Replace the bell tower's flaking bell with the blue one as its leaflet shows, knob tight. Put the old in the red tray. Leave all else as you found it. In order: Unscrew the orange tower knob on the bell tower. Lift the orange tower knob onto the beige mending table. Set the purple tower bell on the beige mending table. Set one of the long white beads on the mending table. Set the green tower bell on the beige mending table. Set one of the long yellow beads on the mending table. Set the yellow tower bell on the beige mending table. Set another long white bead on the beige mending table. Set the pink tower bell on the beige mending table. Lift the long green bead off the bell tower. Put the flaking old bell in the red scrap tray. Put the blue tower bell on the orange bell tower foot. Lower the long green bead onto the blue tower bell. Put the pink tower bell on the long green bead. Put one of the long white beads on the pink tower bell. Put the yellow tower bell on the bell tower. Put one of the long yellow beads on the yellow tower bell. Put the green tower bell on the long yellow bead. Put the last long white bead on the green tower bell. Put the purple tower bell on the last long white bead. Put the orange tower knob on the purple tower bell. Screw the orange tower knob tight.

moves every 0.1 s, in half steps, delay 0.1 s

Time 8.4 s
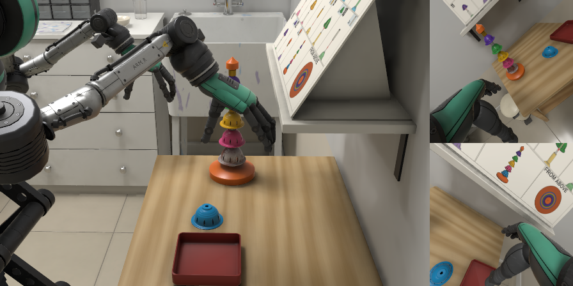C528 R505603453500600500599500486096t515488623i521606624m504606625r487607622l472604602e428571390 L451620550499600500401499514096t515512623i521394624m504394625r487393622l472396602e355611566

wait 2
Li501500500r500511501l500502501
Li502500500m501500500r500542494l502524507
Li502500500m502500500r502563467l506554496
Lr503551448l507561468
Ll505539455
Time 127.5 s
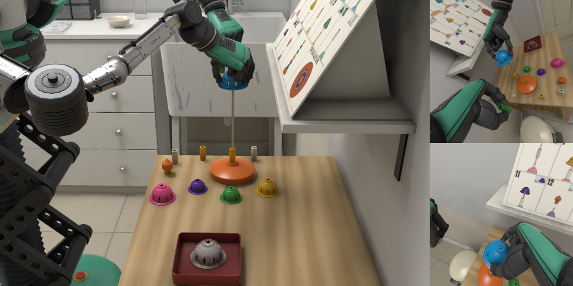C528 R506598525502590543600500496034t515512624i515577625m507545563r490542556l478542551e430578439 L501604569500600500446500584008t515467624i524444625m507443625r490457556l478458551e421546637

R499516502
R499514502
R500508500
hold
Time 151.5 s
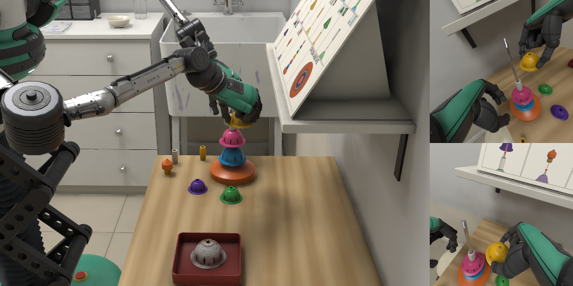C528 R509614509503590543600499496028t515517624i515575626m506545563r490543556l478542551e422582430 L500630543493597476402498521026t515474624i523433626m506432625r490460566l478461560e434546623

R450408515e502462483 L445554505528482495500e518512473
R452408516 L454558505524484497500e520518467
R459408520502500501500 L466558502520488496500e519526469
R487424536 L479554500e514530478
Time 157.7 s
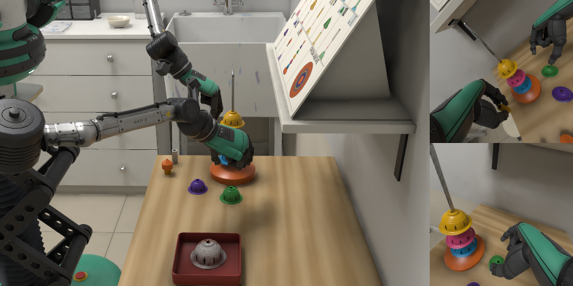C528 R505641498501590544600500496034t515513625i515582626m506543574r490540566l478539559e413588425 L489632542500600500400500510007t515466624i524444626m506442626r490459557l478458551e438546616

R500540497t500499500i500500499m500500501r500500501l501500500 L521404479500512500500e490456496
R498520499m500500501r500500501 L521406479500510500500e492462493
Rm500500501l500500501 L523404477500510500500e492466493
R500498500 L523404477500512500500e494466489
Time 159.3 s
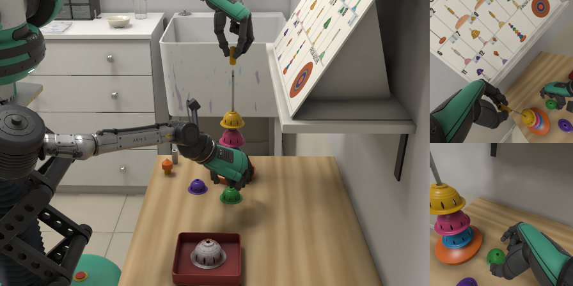C528 R505651496501590544600500496035t515512625i515582625m506543574r490540566l479539560e412591426 L507584525500600500404500529007t515466624i524444626m506442626r490458556l478458551e438529605

L501516498
L501518498
L501512498
L498510499
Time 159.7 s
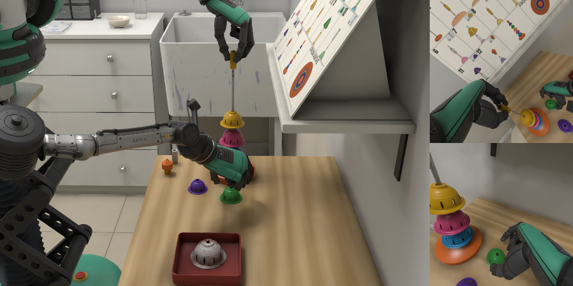C528 R505651496501590544600500496035t515512625i515582625m506543574r490540566l479539560e412591426 L507587525500600500404500529007t515466624i524444626m506442626r490458556l478458551e438530604

L498510499
L500508500
L500506500
L499504502
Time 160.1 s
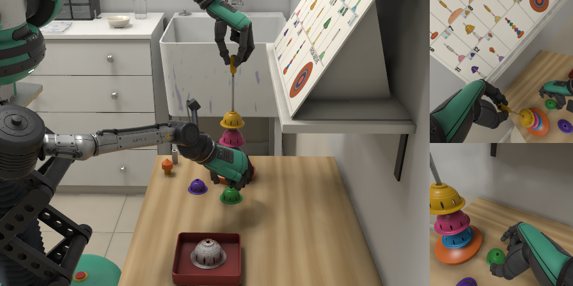C528 R505651496501590544600500496035t515512625i515582625m506543574r490540566l479539560e412591426 L507589524500600500404500529007t515466624i524444626m506442626r490458556l478458551e439531604

hold
hold
hold
R500508500 L500512500
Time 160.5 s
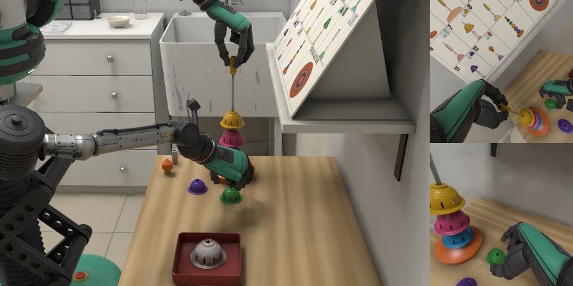C528 R505651496501590544600500496035t515512625i515582625m506543574r490540566l479539560e412591426 L507589525500600500404500529007t515466624i524444626m506442626r490458556l478458551e439531604

R500520500 L500528500e503508500
R502530501 L500540500493502502500e502512507
R502536501 L499544502486502504500
R500534500 L500546506478500507500
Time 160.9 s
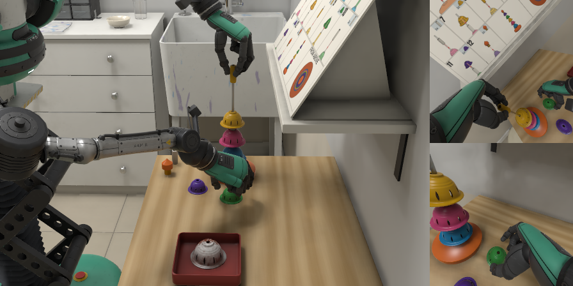C528 R506656496501590544600500496035t515512625i515582625m506543574r490540566l479539560e413592427 L507596524499600497405500530007t515466624i523444626m505443626r490458556l478458551e439533605

R500524500t500503500i500497501 L500546506471500509500
R500510500t500506500i500495501 L500544506468500509500
R498502499i500495500 L500544506468500509500t500492498i499505498m501503499r500499500
R498500499t500504500i500495500 L502542504472500508500
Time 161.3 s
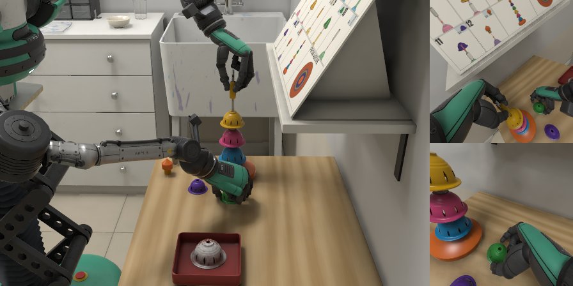C528 R506660497501590544600500496030t515516625i515578626m506543574r490540566l479539560e413594429 L507606525492597476405500530008t515466624i523444626m505443625r490458556l478458551e439542612

Rt500504500i500494500 L502538501479500506500
Rt500504500i500495500 L500530500t502491497l500500501
Rt500504500i500494500 L500520500t502493498i499503499m500503499e500504500
Rt500503499i501495499r500500499l500500499 L498510499t501498500i500501500m500501500l501500500
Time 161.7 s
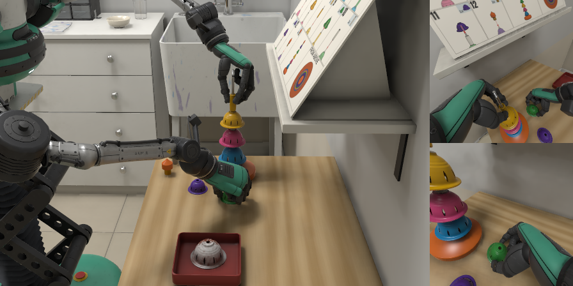C528 R506660496501590544600500496025t515519625i515574626m506543574r490540566l479539560e413594429 L507613525489593465405500530008t514466624i524445626m506442626r490457556l478458551e438550616

Rt500508498i501491498m500500498r500500497l500500498 Lt500501500i500499500m500499500l500500499
Rt501512497i502488497m500500497l501500497 Lt500501500i500499500m500498500
Ri501489498m500500497r500500497 Lt500502500i500498500m500498500
Rt501513498i501488498m500500497r500500497l501500497 Lt500502500i500497500m500497500
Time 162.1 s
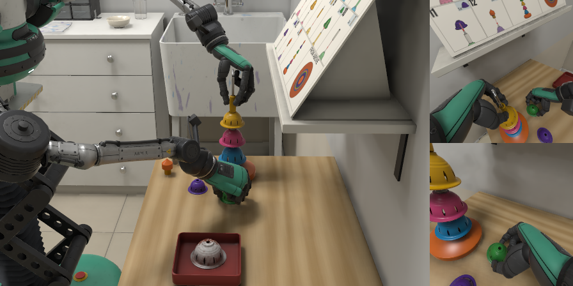C528 R505660496501590544600500496023t515520624i516572625m506543572r490540564l479539558e413594429 L507614525489593465405500530012t514468625i524443626m506441625r490457556l478458550e438549615

Rt501512498m500500497r500500497 Lt500505500i500493500m500494500r500501501l501500501
Rm500500497r500500497l500500498 Lt501506500i500490500m500492500r500500503l501501503
Rm500500497r500500497l500500498 Lt501504500m500494500r500502506l501502506
R500500500 Lt501501500m500498500r500501503l500501504
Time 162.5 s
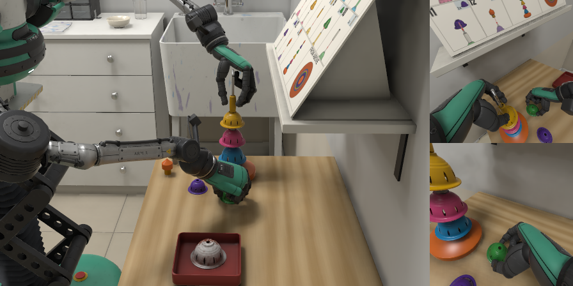C528 R505660496502590544600500496023t515520624i515572626m506543568r491540560l479539555e413594429 L507614525489593465405500530024t514474625i524435626m506433626r490457558l478459552e438549615

Rm500500497r500501497l500501498 Lr500503504l500501502
Lr500502504l500500502
R500498500m500500497l500501498
R500486500m500501498r499501499
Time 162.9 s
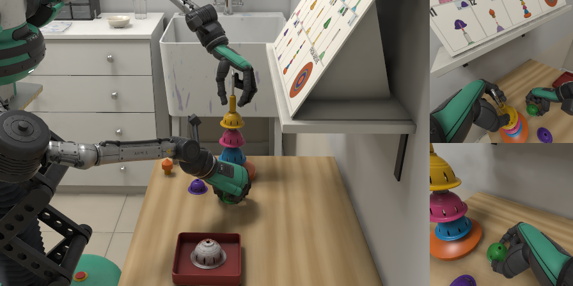C528 R505660496501590544600500496023t515520624i515572626m506543565r491541557l479540552e413594429 L507614525489593465405500530026t515474625i524432626m506433625r490461564l478460556e438549615

R500468500 L500498503r500499501l500500502
R502444501 L500496516r500499501
R500424506m500501499r500502499l500501499 L499492531
R501410511 L501486554
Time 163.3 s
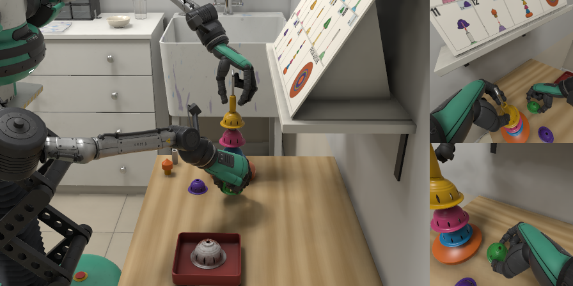C528 R506651496502590544600500496023t515520624i515572626m506544563r490541557l478541551e412592427 L507614527489593465405500530026t515474625i524432626m506433625r490460566l478460559e438549616

R501404517500500500500e510466485 L496488568
R500400518e513464488 L469514557507502498500l501501501
R500400518500500500500e515468495 L439542537515504495500
R501400520e517470499 L424556514519504493500
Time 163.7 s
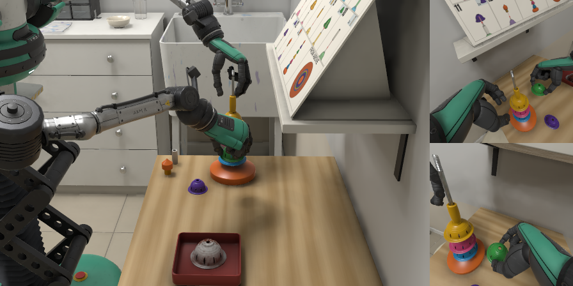C528 R505631500502590544600500496024t515520624i515572626m506545563r490543556l478542551e414585424 L502615540490594468405500531026t515474625i524432626m506433625r490460566l479461559e432550626

R500402518e519468503 L419562501522506493500
R500402521e520468504 L416566496522506493500
R500400521e522468508 L419566496522504493500
R500404524e525468514 L418568497522504493500
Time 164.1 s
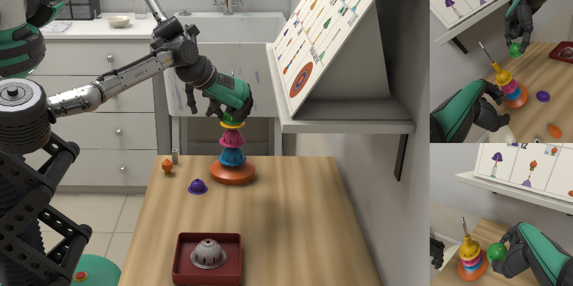C528 R505609504502590543600500496024t515520624i515572626m506545563r490543556l478542551e418578424 L485629541495599484406501534026t515474625i524432626m506433625r490460566l479461560e429551630

R502402528e528466519 L420564494521506494500
R501410541e533468529 L433566495517504496500
R502422555e538470538 L452564498512504495500
R503452569e540480548 L474554499
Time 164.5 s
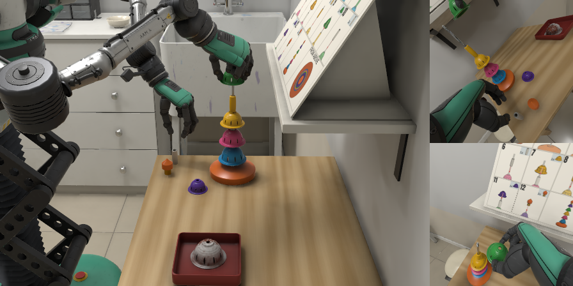C528 R505589512502590543600500496024t515520624i515572626m506545563r490543556l478542551e424571429 L469643540499600498407500537026t515474625i524432626m506433625r490460566l479461560e431558628

R505484573e535492551 L492540501503500500500
R504516551e518506534 L500522500
R502538523e502516510
R499544504e496520499 L498500499
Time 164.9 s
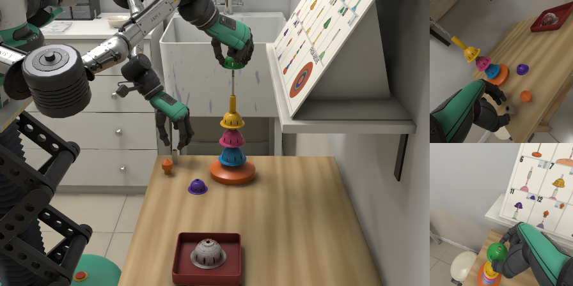C528 R506588524501590543600500496024t515520624i515572626m506545563r490543556l478542551e431569438 L467651541500600500407500538026t515474625i524432626m506433625r490460566l479461560e433562625

R498534499e494516495
R498518499
hold
hold
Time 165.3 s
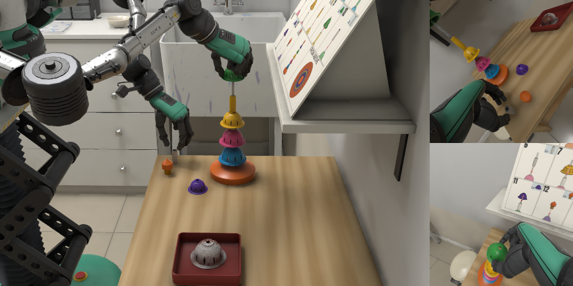C528 R506594524502590543600500496024t515520624i515572626m506545563r490543556l478542551e430572438 L467651541500600500407500538026t515474625i524432626m506433625r490460566l479461560e433563625

hold
R500502500
R499506502
R499508502
R499508502
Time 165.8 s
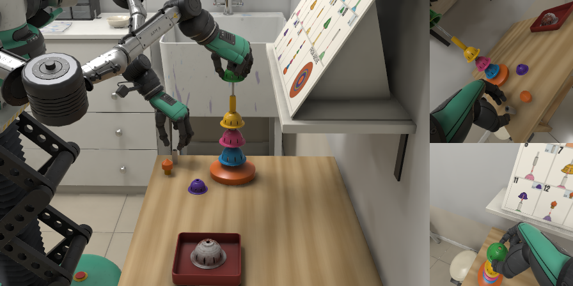C528 R506594524502590543600500496024t515520624i515572626m506545563r490543556l478542551e430573438 L467651541500600500407500538026t515474625i524432626m506433625r490460566l479461560e433563625

R500508500
R500506500
hold
hold
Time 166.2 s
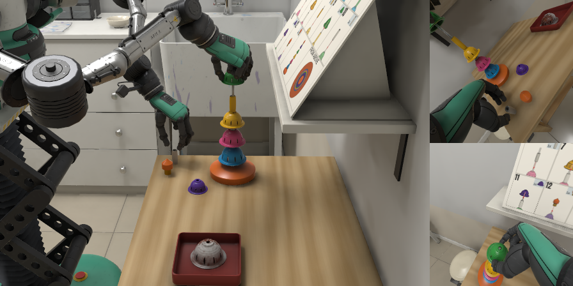C528 R506596525502590543600500496024t515520624i515572626m506545563r490543556l478542551e430574438 L467651541500600500407500538026t515474625i524432626m506433625r490460566l479461560e433563625

hold
R497506500
R497514500
R498518499
R500516500
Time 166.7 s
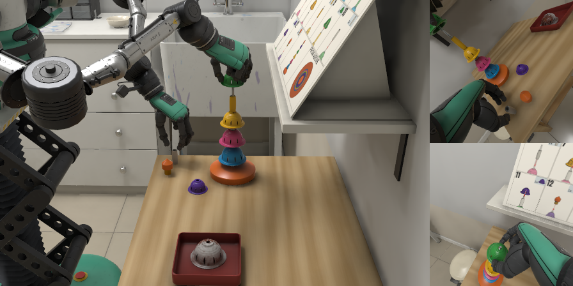C528 R506598525502590543600500496024t515520624i515572626m506545563r490543556l478542551e430574438 L467651541500600500407500538026t515474625i524432626m506433625r490460566l479461560e433563625

R500508500
R500504500
hold
hold
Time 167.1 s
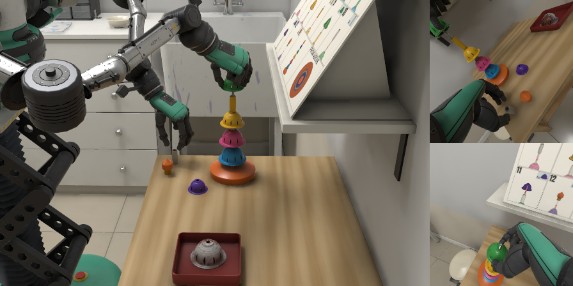C528 R506600525502590543600500496024t516520624i515572626m506545563r490543556l478542551e429575437 L467651541500600500407500538026t515474625i524432626m506433625r490460566l479461560e433563625

R500514500 L500516500
R500530500 L500532500
R500542500 L500536500
R500544500 L501532498t500496500i500505500m500503500
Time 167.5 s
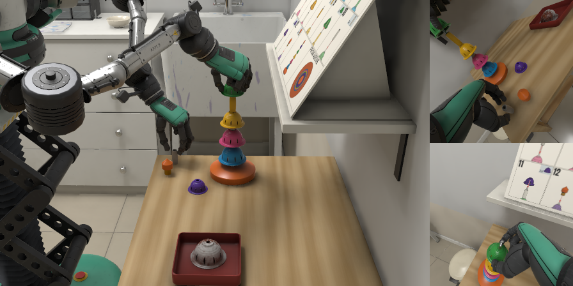C528 R506604525502590543600500496024t516520624i515572626m506545563r490543556l478542551e429577437 L467655541500600500407500538026t515474625i524432626m506433625r490460566l479461560e433565625

R497534500 L500520500t500494500i500507500m500505500e504506493
R497522500t500509499i501491498 Lt500494500i500507500m500505500
Rt500503500i500497500 Lt500494500i500507500m500506500
R500502500t500499500i500501500 Lt500495500i500507500m500506500
